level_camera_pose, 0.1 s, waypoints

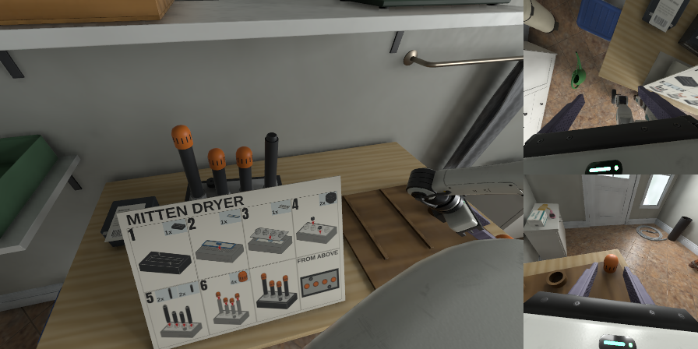R 598 507 332, 83 53 -18, -21 0 -98, 60. L -385 294 42, 0 100 0, 73 0 69, 128. Base. Head -32 42. Camera 570, 0 67 74, 100 0 0
R650627333583553482479500402060 L404574261500600500573500569128 B500500500 E500500

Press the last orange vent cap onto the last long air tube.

L404574261500600500574500568128
